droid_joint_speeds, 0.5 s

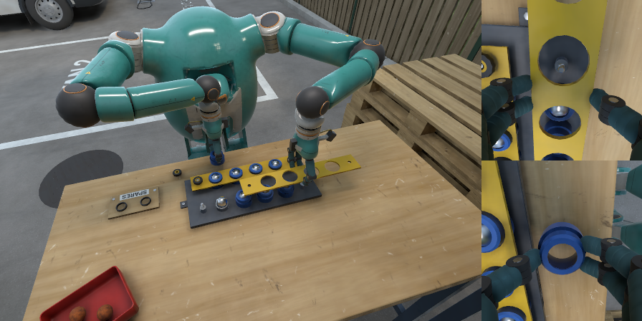R joints 97 39 -82 128 86 -81 -70, 284 -28 914, 0 -1 -100, -100 1 0, 34, tips 0 -27 145, 12 25 147, -12 24 146. L joints 82 60 -64 103 -92 92 61, 462 190 937, -2 1 -100, 100 1 -2, 52, tips 0 35 145, 12 -34 146, -12 -34 146. Torso joints 473. Base. Camera 924 -73 1493, -70 14 -70, 24 97 -5

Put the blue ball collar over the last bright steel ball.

[0.04, 0.13, 0.09, -0.50, 0.22, -0.06, -0.65, 0.85, 0.000, -0.004, 0.002, 0.000, 0.005, 0.002, 0.000, 0.004, 0.000, -0.01, -0.01, -0.01, -0.01, 0.00, -0.01, -0.01, 0.71, 0.000, 0.000, 0.000, 0.000, -0.002, 0.000, 0.000, 0.000, 0.000, 0.002, 0.000, 0.000, 0.000]
